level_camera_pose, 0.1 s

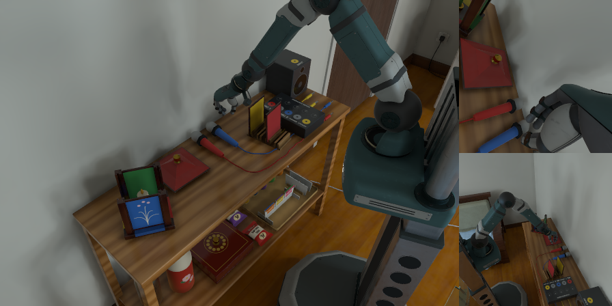R -13 848 1147, 14 96 24, -96 7 27, 16, tips 15 32 124, 24 62 125, 6 63 126. Camera 1052, -1 68 73, 100 1 0
R497712537514596524404507527016t500500500i500500500m500500500

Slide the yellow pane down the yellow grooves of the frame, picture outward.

R507713548513596523408503539017t500499500i500501500
